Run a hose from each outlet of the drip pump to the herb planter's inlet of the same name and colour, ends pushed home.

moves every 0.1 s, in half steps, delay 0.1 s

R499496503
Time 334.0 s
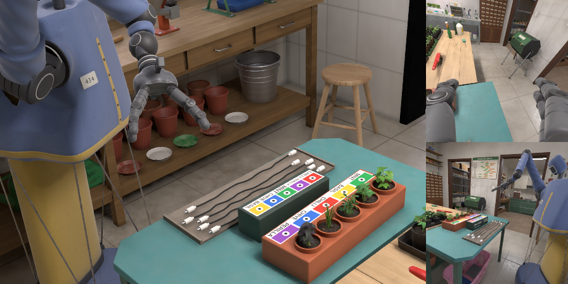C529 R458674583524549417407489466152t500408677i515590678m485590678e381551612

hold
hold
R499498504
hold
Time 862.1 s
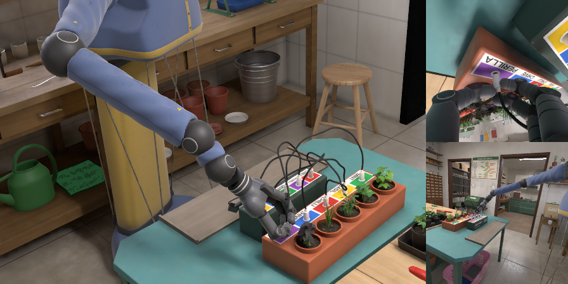C529 R531753584566575504520477595000t500486659i515514661m485502657e390641638

hold
hold
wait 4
Rt500514492i500484493m500496498
Rt500520486i500479488m500491494
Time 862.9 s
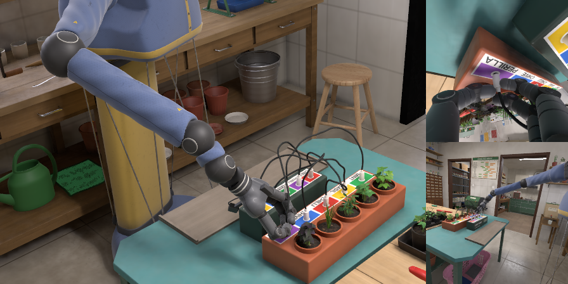C529 R531753584566575504520477595000t500486659i515514661m485502656e390641638

Rt500522484i500477487m500489493
Rt500522484
Ri500476486
Rm500491494
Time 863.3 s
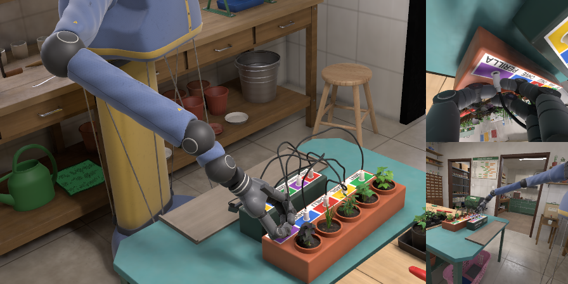C529 R531753584566575504520477595000t500488659i515514661m485500656e390641638

Rt500522484
hold
hold
hold
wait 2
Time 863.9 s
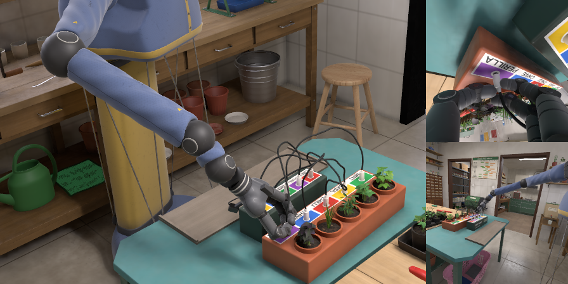C529 R531753584566575504520477595000t500488659i515514661m485499656e390641638

R498504505
R498508507
R498508505
hold
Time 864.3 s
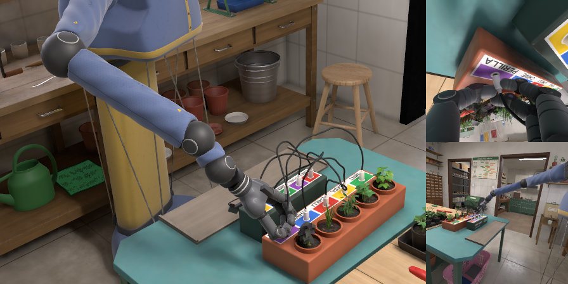C529 R531754585566575504520477595000t500488659i515514661m485499656e390642638

hold
hold
hold
hold
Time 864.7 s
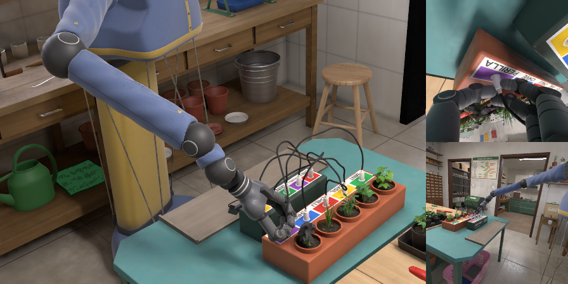C529 R531755584566575505520477595000t500488659i515514661m485499656e390642638

hold
hold
hold
hold
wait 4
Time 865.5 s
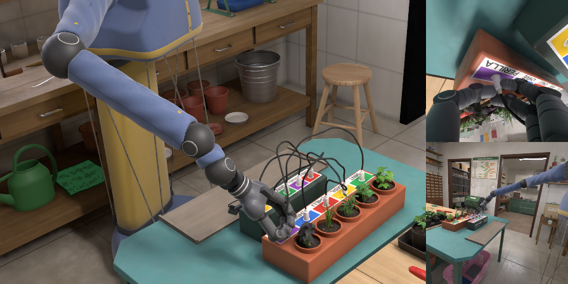C529 R531755584566575504520477595000t500488659i515514661m485499656e390642638

hold
hold
hold
hold
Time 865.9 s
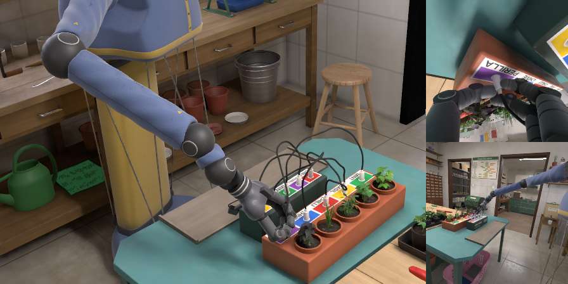C529 R531755584566575504520477595000t500488659i515514661m485499656e390642638

hold
hold
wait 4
R499498504
R499502504
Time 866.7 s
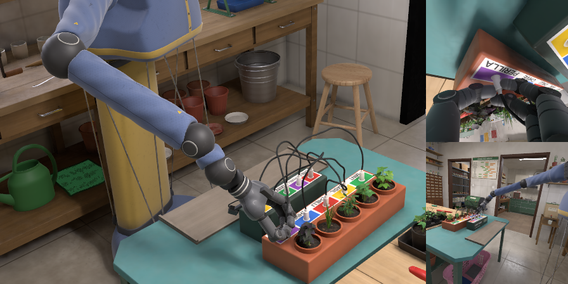C529 R531755584566575504520477595000t500488659i515514661m485499656e390642638

hold
hold
R499496504
R501492502
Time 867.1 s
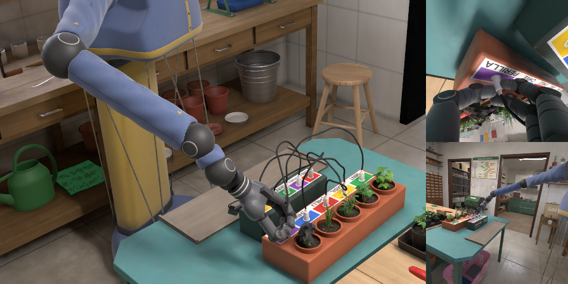C529 R531755584566575504520477595000t500488659i515514661m485499656e390642638

R501490502
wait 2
R501494502t500520485i500478488m500493494
R501496502t500512492i500485493m500501498
Rt500495498i500501498m500517502
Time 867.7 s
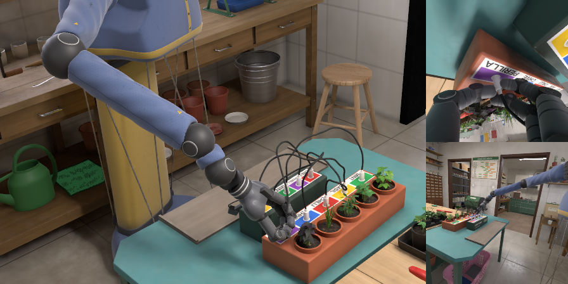C529 R531755584566575505520477595000t500488659i515514661m485499657e390642638

Rt500490500i500506499
Rt500489500i500507499m500521504
R499496503t500491501i500507500
Rt500497500i500503500m500507502
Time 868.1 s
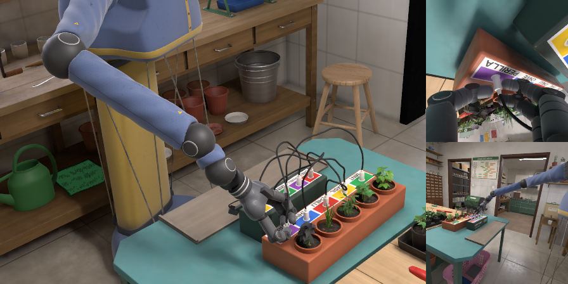C529 R531755584566575504520477595017t500478659i515520660m485517659e391642638

Rt500501500m500502501
Rt500502500i500499500
Rt500499500i500501500m500501500
R499494503
R494492502
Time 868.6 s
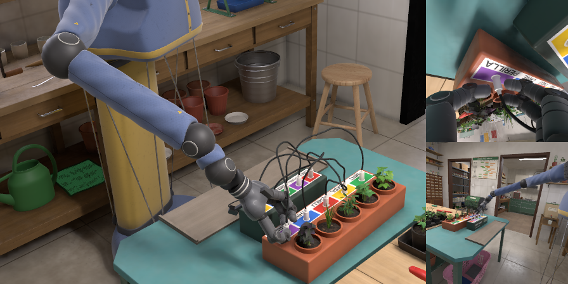C529 R531755584566575504520477595023t500476659i515522660m485522660e390642638

R479484501
R463478498
R448474485
R437474471t500501500i500499500m500499500
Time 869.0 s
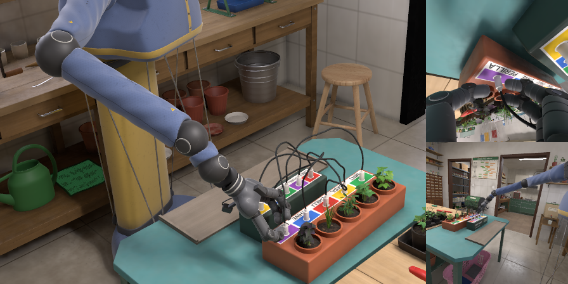C529 R523751582566575504520478595026t500476659i515523660m485527663e384640639

R428476460m500496497
R423476451m500495496e475484502
R424478448t500503499i500498499m500496498
R433478454t500499500i500499500m500499500
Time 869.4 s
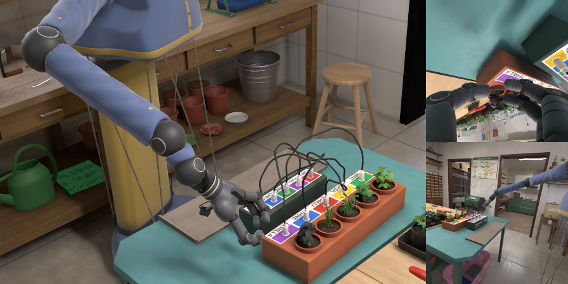C529 R509748573566575504520477595022t500477658i515522660m485522660e376636640

R459486474t500502499i500497499m500497500
R487490494t500505497i500495498m500495498
Rt500500501i500500501m500500501
Rt500499501i500502501m500502501
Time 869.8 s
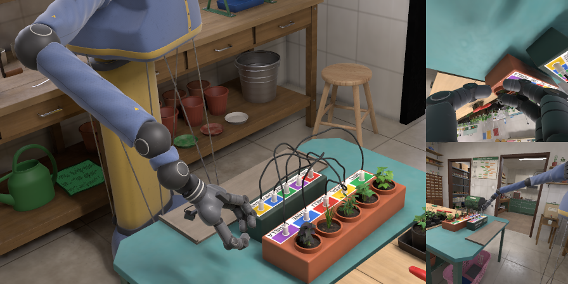C529 R503746569566575505520477595017t500480657i515519659m485519659e374636640

R498492505t500493502i500506501m500506501
R483466512i500505500m500505500
R465436521
R454422527t500495500i500505500m500505500
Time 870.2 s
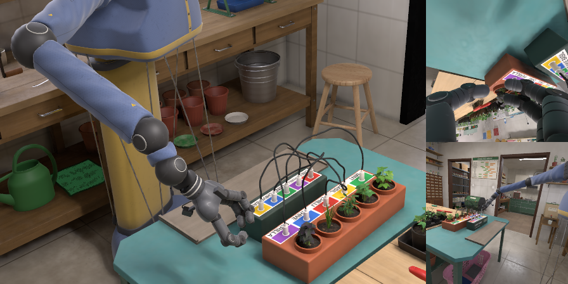C529 R500740571566575504520478595027t500474659i515524660m485524660e367633642

R456426531t500498500i500503500m500503500
R455432535t500494500i500507500m500507500
R453438542t500498500i500503500m500503500
R450448550t500494500i500506500m500506500
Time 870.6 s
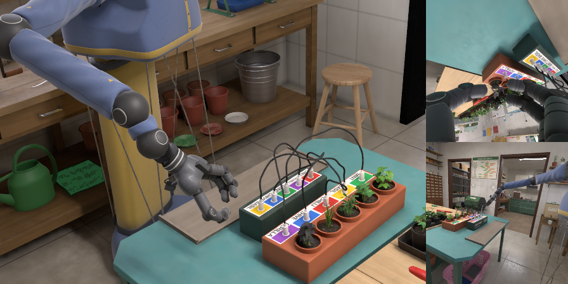C529 R490726578566575504520478595038t500469658i515529660m485529660e352628646

R447454555t500498500i500502500m500502500
R447458559t500494502i500506502m500506502
R447462561t500498500i500502500m500502500
R447464561t500494505i500506505m500506505
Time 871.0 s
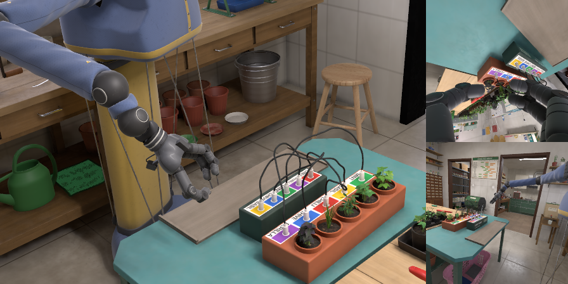C529 R478717590566575503520478595047t500465659i515534661m485534661e336626654

R449466558
R468478537
R490490514
hold
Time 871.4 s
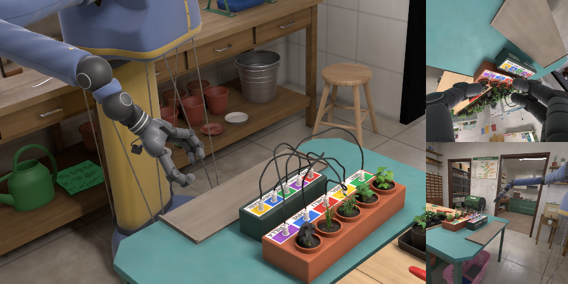C529 R471712598566575504520478595055t500460664i515538665m485538665e328625659

hold
hold
hold
hold
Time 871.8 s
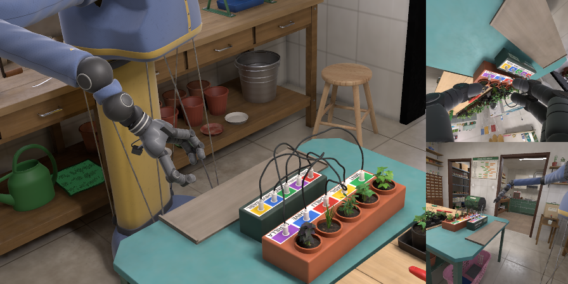C529 R471713597566575504520477595055t500460664i515538665m485538665e327625659

hold
hold
hold
hold
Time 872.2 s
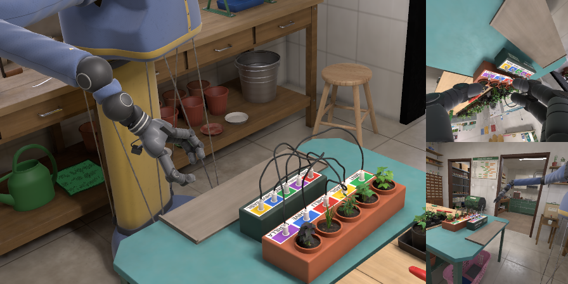C529 R471713597566575504520477595055t500460664i515538665m485538665e328625659

hold
hold
hold
hold
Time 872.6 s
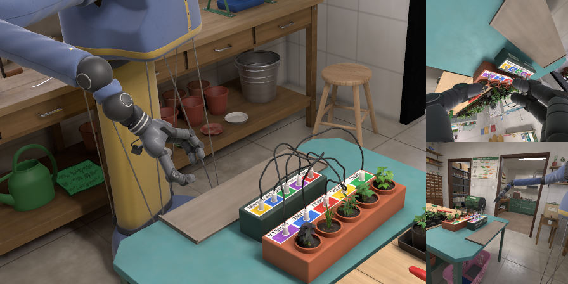C529 R471713597566575504520477595055t500460664i515538665m485538665e328625659

hold
hold
hold
hold
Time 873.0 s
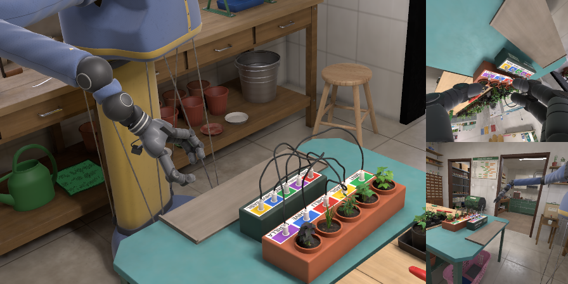C529 R471713597566575504520477595055t500460664i515538665m485538665e328625659

done
